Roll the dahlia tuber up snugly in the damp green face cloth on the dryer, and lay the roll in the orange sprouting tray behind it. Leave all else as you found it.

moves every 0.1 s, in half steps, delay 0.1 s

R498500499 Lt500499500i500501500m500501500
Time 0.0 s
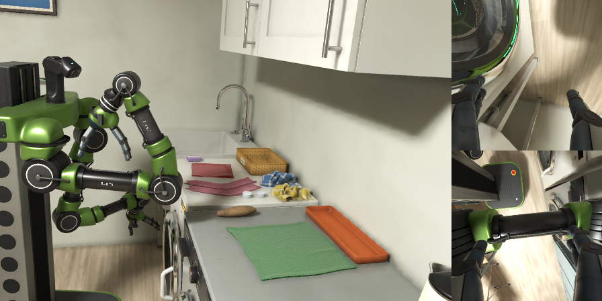C516 R410594537500600500600500504126t500425646i512574647m488574647e459618539 L409745699532588536406533503126t500575645i512426647m488426647e338699629

R500494496499498502500 L498500499t500491500i500509500m500509500
R504488488496492507500 L497500496499502502500t500488500i500512500m500512500
R511476479493486512500 L495500493495504504500t500489500i500511500m500511500
R521468470491480518500 L492500489493506505500t500489500i500511500m500511500
R529460463488476523500 L491502486492508507500t500489500i500511500m500511500
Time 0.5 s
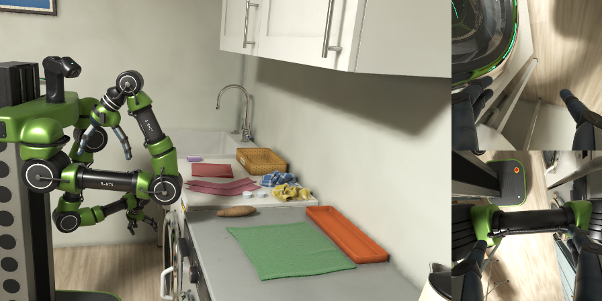C516 R411591535496600498600504508126t500425646i512574647m488574647e459618539 L409745698531589534405532503107t500563646i512439647m488439647e338699629

R532456461487472525500 L491502484492508507500t500489500i500511500m500511500
R536456458487470525500 L491502484492508507500t500489500i500511500m500511500
R540456460489470526500 L491502484489508508500t500489500i500511500m500511500
R538462463490472522500 L491502486492506507500t500489500i500511500m500511500
R534470471492476519500 L492500489493506505500t500496500i500503500m500503500
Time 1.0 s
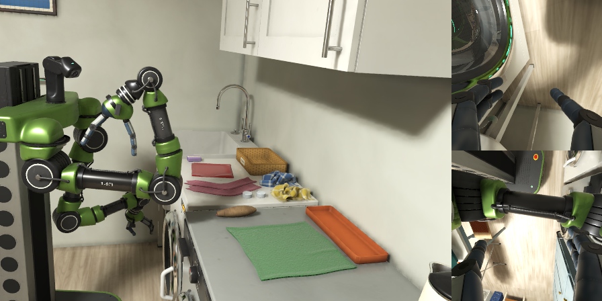C516 R418583527480597488594523526126t500425646i512574647m488574647e459617539 L407746695528592527404528507073t500546646i512456647m488456647e338699629

R522480480495484513500 L495500493495504504500t500485498i500511499m500511499
R513488489 Lt500497499i500503499m500503499
Lt500485497i500512498m500512498
Lt500504500i500498500m500498500
Lt500505501i500497501m500497501
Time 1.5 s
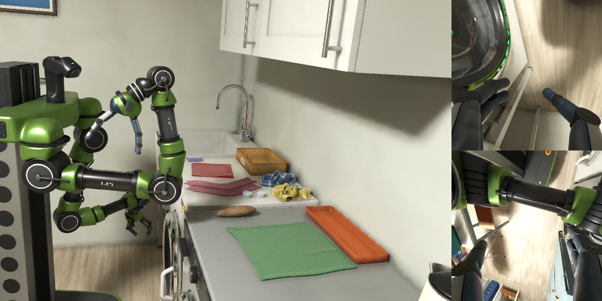C516 R422580523474595483589530533126t500425646i512574647m488574647e459617539 L406746693527593524404526508048t500532644i512467646m488467646e338700629

Li500495501m500495501
hold
Lt500501500
R496500500
R494498499
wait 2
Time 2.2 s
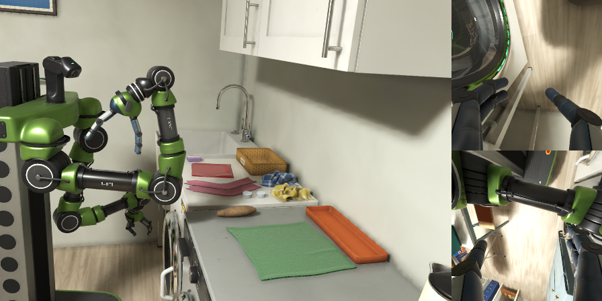C516 R422580523474595483589530533126t500425646i512574647m488574647e459617539 L406746693527593524404525508060t500539645i512462647m488462647e338700629

hold
hold
R497496501 L498496499
R497490501e501492503 L498490499e500492500
R497482501e501484503 L498482499e500482500
R498472499e499472502 L498472499e502470501
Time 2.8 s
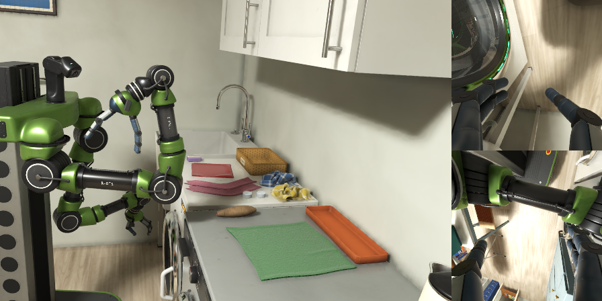C516 R421579523474595483589530533126t500425646i512574647m488574647e459617539 L406745693527593524404526508060t500539645i512462647m488462647e338699629

R498460499e499462502 L500460500e502460501
R498450499e499452502 L500450500e502452501
R496440500e501442503 L500440500e502448501
R496434500e501434503 L498434499e502446501
R497436501e501438503 L498436499e502446501
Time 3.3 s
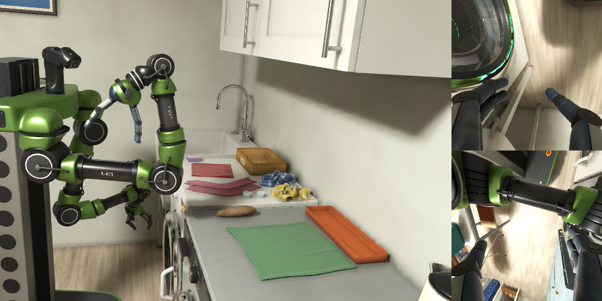C516 R421570523474595483589530533126t500425646i512574647m488574647e459609539 L406736693527593524404526508060t500539645i512462647m488462647e338692629

R498440499e499442502 L498440499e502446501
R498444499e499446502 L500444500e502446501
R498444499e500446500 L500444500e502446501
R498442499e499444502 L499442502e502446501
R498444499e499446502 L497444501e502446501
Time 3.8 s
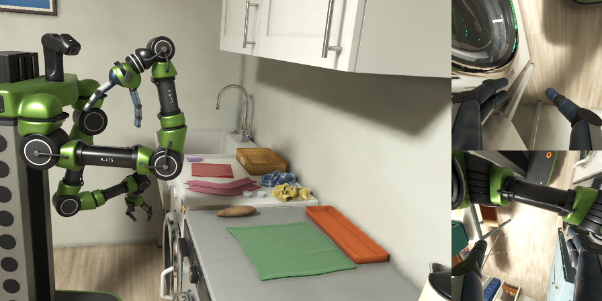C516 R421558523474595483589530533126t500425646i512574647m488574647e459597539 L406724693527593524404526508060t500539645i512462647m488462647e338681629

R497446501e499448502 L497446501e502446501
R497448501e499450502 L498448499e500446500
R497446501e499446502 L498446499e502446501
R496444498e499446502 L498446499e502446501
R496444498e500446500 L500446500e502446501
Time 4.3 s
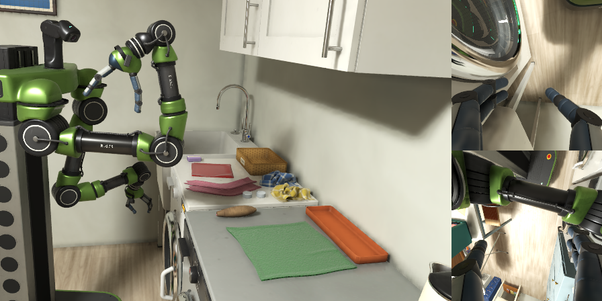C516 R421547523474595483589530533126t500425646i512574647m488574647e459586539 L406713693527593524404525508060t500539645i512462647m488462647e338670629

R496446498e499448502 L500446500e502446501
R498444499e499446502 L500444500e502446501
R497446501e499448502 L498444499e502446501
R497446501e499448502 L498446499e502446501
R497446501e499446502 L498444499e502446501
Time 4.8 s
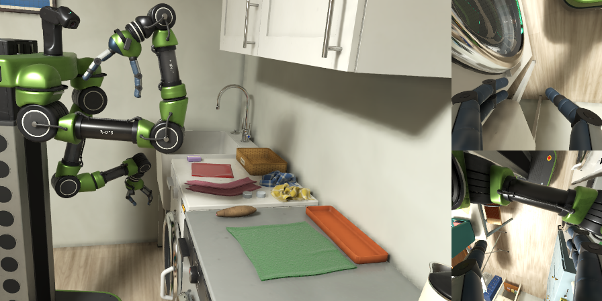C516 R421536523474595483589530533126t500425646i512574647m488574647e459575539 L406702693527593524404526508060t500539645i512462647m488462647e338659629

R498446499e499448502 L498446499e502446501
R498446499e499446502 L497444501e502446501
R498446499e499446502 L497446501e502446501
R496446498e499448502 L499446502e502446501
R496444500e499446502 L500446500e502446501
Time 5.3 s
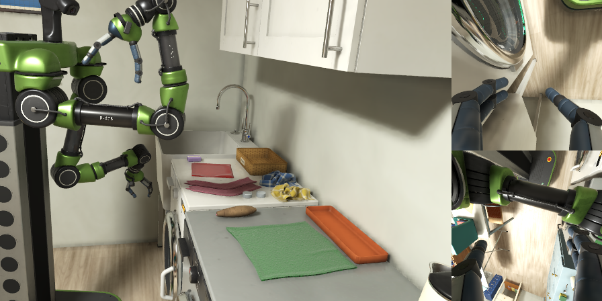C516 R422525523474595483589530533126t500425646i512574647m488574647e459564539 L406692693527593524404525508060t500539645i512462647m488462647e338648629

R496444500e499446502 L498444499e502446501
R497446501e499448502 L498446499e502446501
R498446499e499448502 L498446499e502446501
R498446499e499448502 L498446499e502446501
R498448499e499450502 L498448499e502446501
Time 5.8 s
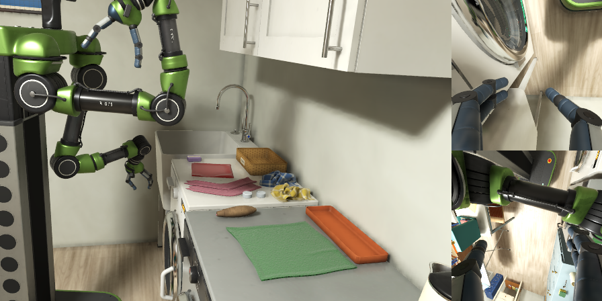C516 R421514523474595483589530533126t500425646i512574647m488574647e459553539 L406681693527593524404525508060t500539645i512462647m488462647e338637629

R497456501e499456502 L498456499e500446500
R496466500e499468502 L497466501e500454500
R496476500 L497476501e500468500
hold
hold
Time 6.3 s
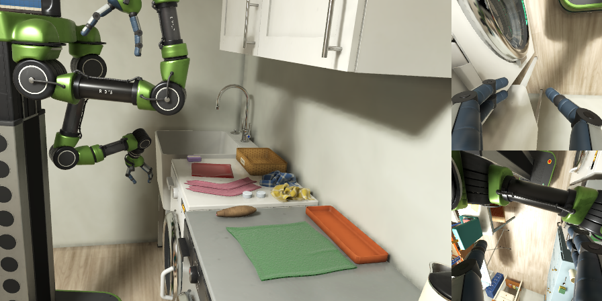C516 R421507523474595483589530533126t500425646i512574647m488574647e459545539 L406674693527593524404525508060t500539645i512462647m488462647e338627629

L500496500
R498498499 L500498500
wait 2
R493514510503510506500t500506500i500494500m500494500 L504492497498504499500
R489530521510522515500t500512500i500488500m500488500 L508486493499510497500
R486552538520540526500t500511500i500489500m500489500 L517476489497518496500
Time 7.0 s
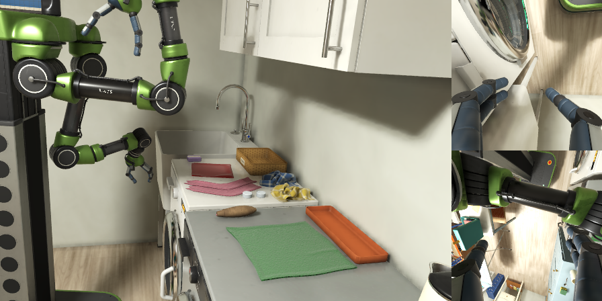C516 R421508524472595485590532531124t500429646i512570647m488570647e459545539 L407673693527593523404526509060t500539645i512462647m488462647e338627629

R486568552529554536500t500511499i500490499m500490499 L524468485498524495500
R493578564535566541500t500511499i500489499m500489499 L526464485500526496500
R500580572539570541500t500511500i500489500m500489500 L526460482500528496500
R511578581542572541500t500512500i500488500m500488500 L526460480500528496500
R521578584543574539500t500513500i500487500m500487500 L526460480500530496500
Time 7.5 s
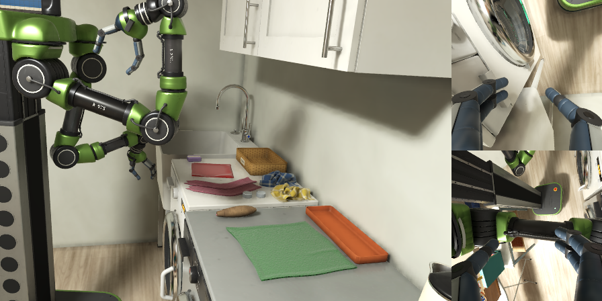C516 R419522536450585519586550505088t500447645i512552647m488552647e454566529 L412666690533593518407528524060t500539645i512462647m488462647e338627630

R534576584544574537500t500512500i500488500m500488500 L526460480502530496500
R545576585545576535500t500512500i500488500m500488500 L525460479502530496500
R556578582546576533500t500512500i500488500m500488500 L523460478502528496500
R563580581544576533500t500512500i500488500m500488500 L523460478504528497500
R569580578545578531500t500501500i500499500m500499500 L523460478504528497500
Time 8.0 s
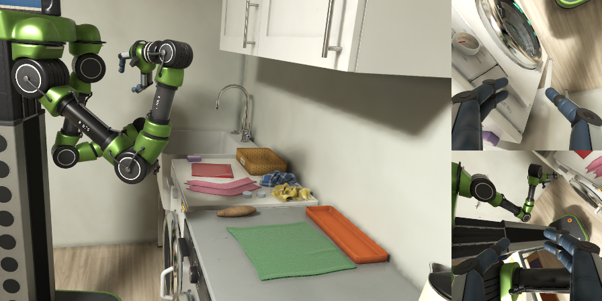C516 R427536554453558566567572484051t500466646i512534647m488534647e438594521 L417659686538592512415530543060t500539645i512462647m488462647e338627633

R572582577544578528500t500509498i500493499m500493499 L524460476505528498500
R574584574545578526500t500504500i500496500m500496500 L524462476506528497500
R572586573545578526500t500505500i500495500m500495500 L524462476506528497500
R570584569546580525500t500504499i500496499m500496499 L525462475508528498500
R566580567544580524500t500516495i500487497m500487497 L527462476508528498500
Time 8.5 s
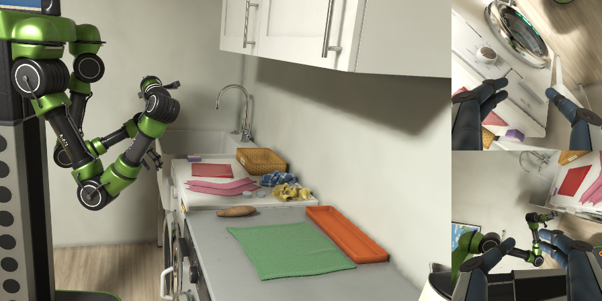C516 R443552570487526596541589481036t500473645i512527646m488527646e409619524 L422651681541591508425529560060t500539645i512462647m488462647e338628636

R558574561544580524500t500504500i500497500m500497500 L528464474510528498500
R550566554543580525500t500496502i500502501m500502501 L529466475511528497500
R546560541542580527500 L530466473511528497500
R545556526540578531500 L533468472511526497500
R547558509537576538500 L536468471511526497500
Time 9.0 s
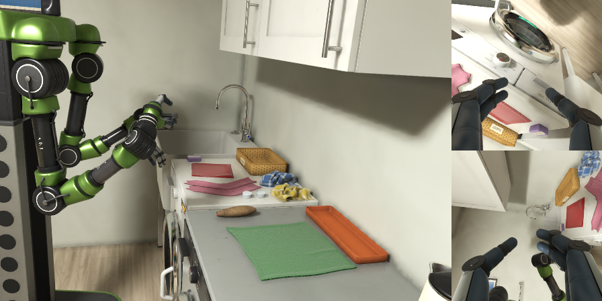C516 R456565582537498593517598495031t500475645i512524646m488524646e370631534 L428644675544590506439525575060t500539645i512462647m488462647e340628639

R550564495531574544500 L538470471512526495500
R555578482525572552500 L538474471514526496500
R554588475518566555500 L540476472513524498500
R544586476511552551500 L533482477510520498500
R533576481504538543500 L526486482505516498500
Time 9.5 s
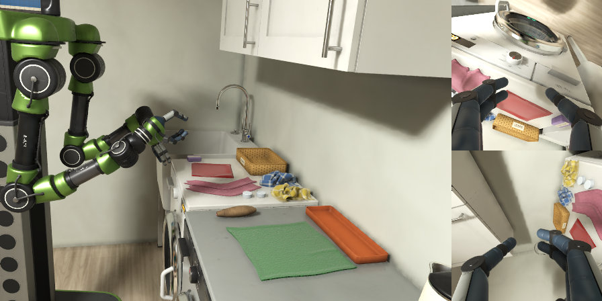C516 R467578579577501564488598513033t500474646i512525646m488525646e345629531 L436638670546588506453519586060t500539645i512462647m488462647e344629643

R525562484502528535500 L521490486505512498500
R521554486500524530500 L518492487505510498500
R520554488499522531500 L517492489505510498500
R521578486495526543500 L524492485505512498500
R524608485490530561500 L532490479507516499500
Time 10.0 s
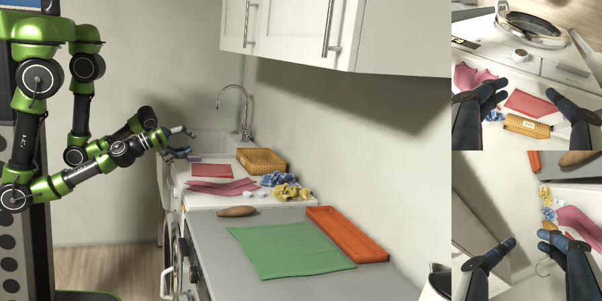C516 R473591576586519548468593519033t500474646i512525646m488525646e343628528 L441637667548588505461516591060t500539645i512462647m488462647e347630644

R520632488483530575500 L541488474509520500500
R512642490477526581500 L545488472509524500500
R498638490473522585500 L546488473509524500500
R487626491470516586500 L546488473509524500500
R477604488469510588500 L546488473511526501500
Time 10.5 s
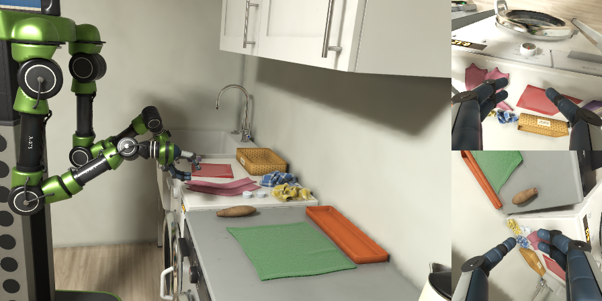C516 R477618572571565527430569519033t500474646i512525646m488525646e351630529 L449635662548588504474510596060t500539645i512462647m488462647e354631645

R470582484466504589500 L545490472510526503500
R467552473467500587500 L546490473510526503500
R467524464468496585500 L546490473510526503500
R470498459471492575500 L542490477508524502500
R476482460479492561500 L533492481507520504500
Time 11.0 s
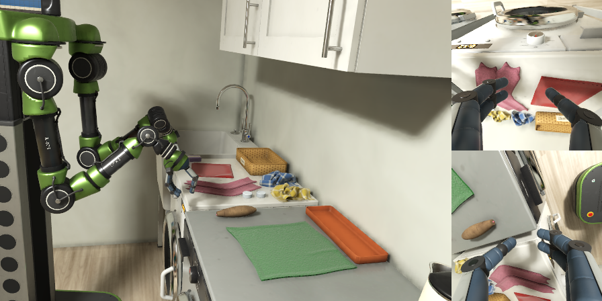C516 R471633567523597507403522510033t500474646i512525646m488525646e371631537 L459633656546589501492503600060t500539645i512462647m488462647e362631645

R485478469485494540500 L520494488
R490484481
hold
R496496495498500504500
hold
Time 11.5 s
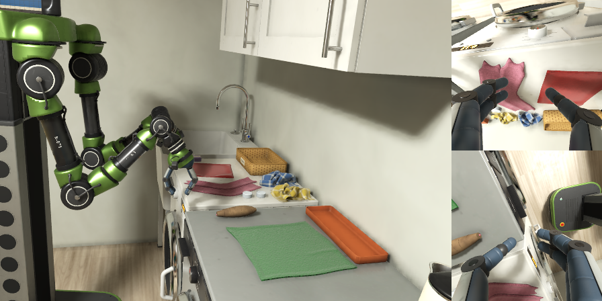C516 R468630562501600500400501506033t500474646i512525646m488525646e385628542 L462632655545589500498500600060t500539645i512462647m488462647e366631644

hold
hold
B502496501
B505489503
B508480506
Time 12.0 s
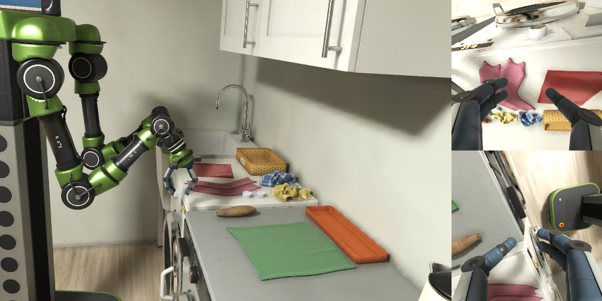C516 R468630562500600499400500506033t500474646i512525646m488525646e386628541 L463632654545589500498501600060t500539645i512462647m488462647e367631644

B512471509
R501502494502500501500 B516462511
B520455513
R499500497 B522450515
B524445516
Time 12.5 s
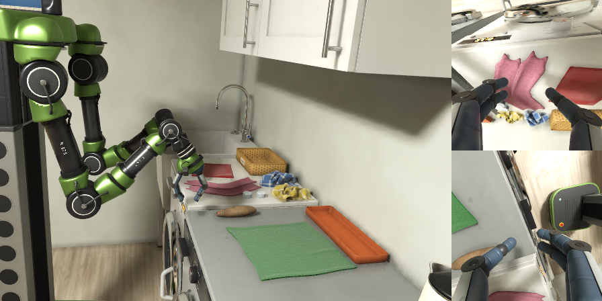C516 R480630545500600499400500501033t500474646i512525646m488525646e400628521 L471632637545589503494500600060t500539645i512462647m488462647e375631622

B525441517
B526440518
B527439518
B527439518
B526441518
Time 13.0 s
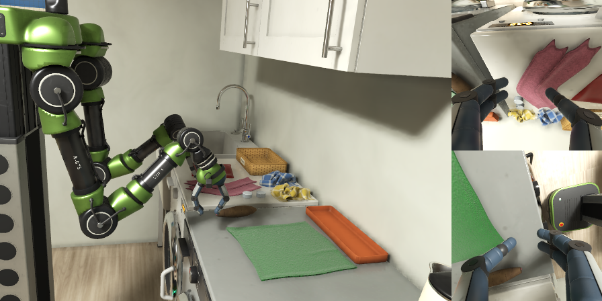C516 R497630524500600500400500495033t500474646i512525646m488525646e416628498 L482632616545589505488500599060t500539645i512462647m488462647e386631598

B524446516
B521450515
B519456513
B516463511
B512471508
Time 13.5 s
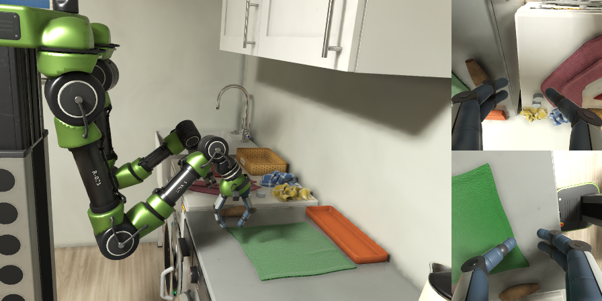C516 R516630505500600500401500489033t500474646i512525646m488525646e438628471 L495632595544589508481500598060t500539645i512462647m488462647e402631569

B508480506
B505489503
hold
hold
B500499501
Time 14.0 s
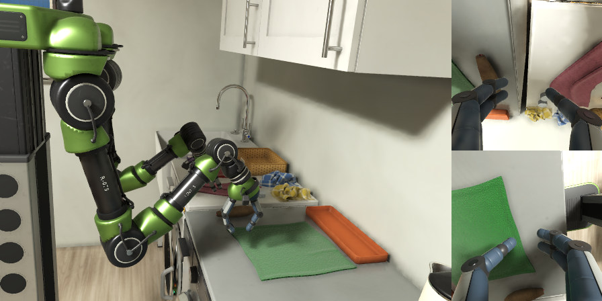C516 R519630501500600500401500488033t500474646i512525646m488525646e443628467 L497632591544589509480500598060t500539645i512462647m488462647e404631564

B501497501
B502496501
B502495501
B502494502
B503494502
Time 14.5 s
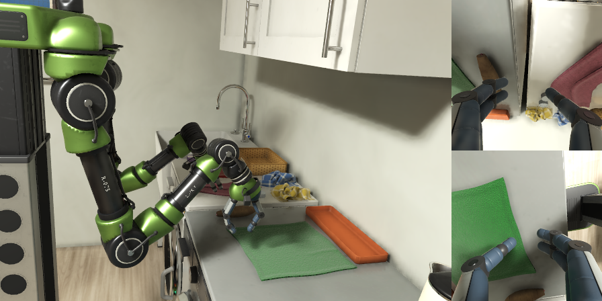C516 R520630500500600500401500487033t500474646i512525646m488525646e444628466 L498632590544589509480500598060t500539645i512462647m488462647e405631563

B503494502
B503493502
B503492503
B504491503
B504491502
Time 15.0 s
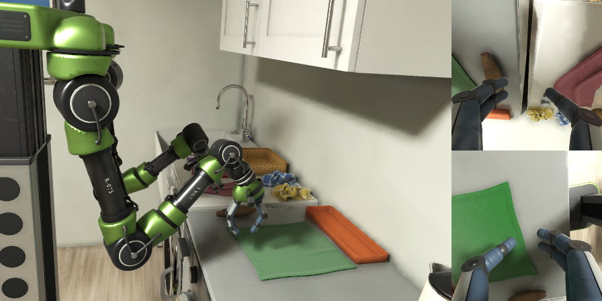C516 R523630498500600499401500486033t500474646i512525646m488525646e447628462 L500632587544589509479500598060t500539645i512462647m488462647e408631559

B504491502
B504491503
B504490503
B504490503
B504490503
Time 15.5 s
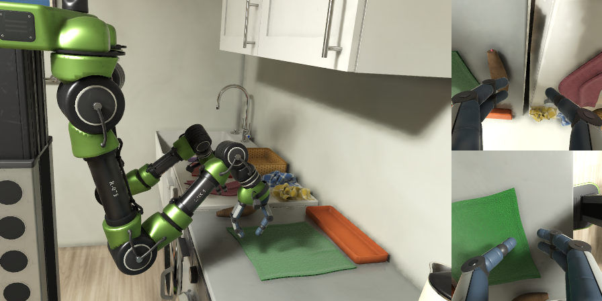C516 R526630495500600499401500485033t500474646i512525646m488525646e450628459 L502632584544589510478500598060t500539645i512462647m488462647e410631555

B504491503
B504491503
B504491503
B504491502
B503492502
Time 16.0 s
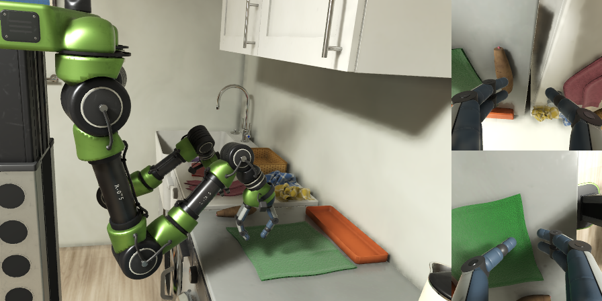C516 R530630492500600499401500484033t500474646i512525646m488525646e454628455 L505632581544589510477500597060t500539645i512462647m488462647e413631551

B503492502
B503493502
B503494502
B502495502
B502495501
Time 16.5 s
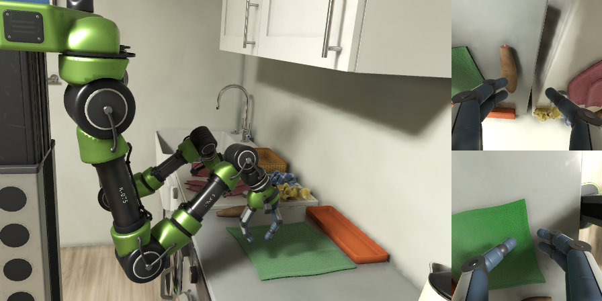C516 R532630489500600500401500484033t500474646i512525646m488525646e457628452 L506632578544589510476500597060t500539645i512462647m488462647e415631547

B501496501
B501497501
hold
hold
hold
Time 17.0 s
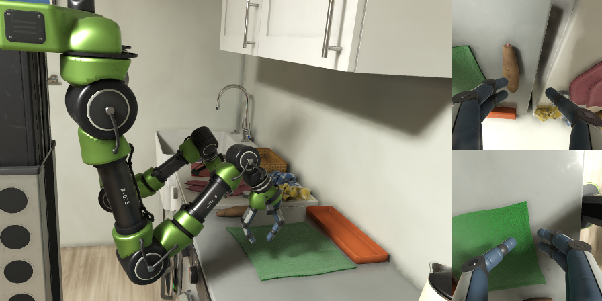C516 R533630488500600500401500483033t500474646i512525646m488525646e458628450 L507632577544589511476500597060t500539645i512462647m488462647e416631546

B500499500
hold
B501498501
hold
B501497501
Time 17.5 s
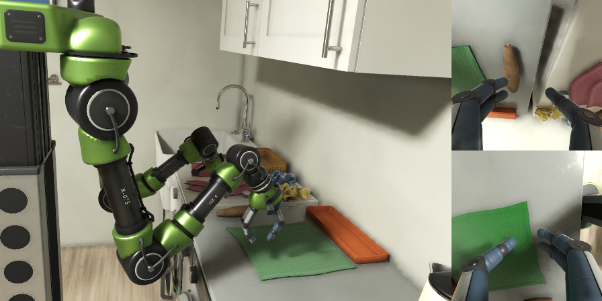C516 R533630488500600499401500483033t500474646i512525646m488525646e459628450 L507632577544589511476500597060t500539645i512462647m488462647e416631545

B502497501
B502497501
B501497501
B501496501
B502495501
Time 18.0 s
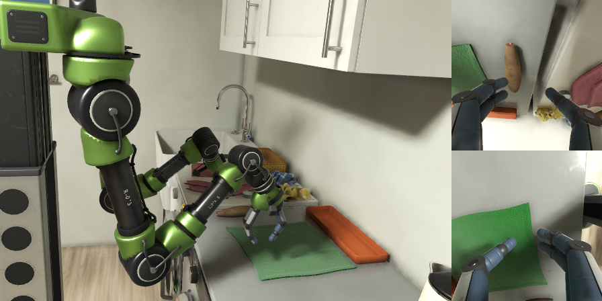C516 R535630487500600499401500483033t500474646i512525646m488525646e460628449 L508632576544589511475500597060t500539645i512462647m488462647e417631544

B502495501
B502495501
B502495502
B502496502
B500502499
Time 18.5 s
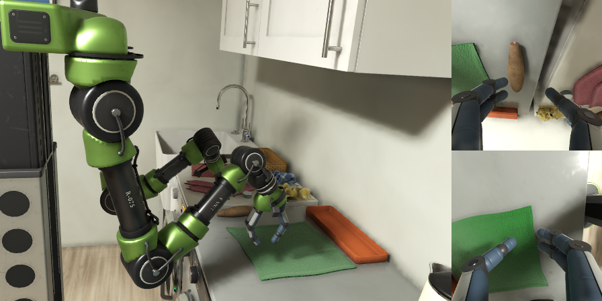C516 R536630486500600500402500482033t500474646i512525646m488525646e462628447 L509632574544589511475500597060t500539645i512462647m488462647e418631542

B498509496
B497511496
hold
hold
hold
